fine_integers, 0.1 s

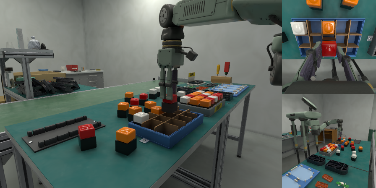R 536 221 129, 0 -1 -100, 2 -100 1, 38. Base. Camera 246 697 241, 65 -73 -21, -74 -67 0
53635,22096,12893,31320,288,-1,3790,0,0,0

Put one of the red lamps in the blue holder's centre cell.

53662,22117,12329,31326,285,41,0,5,8,0
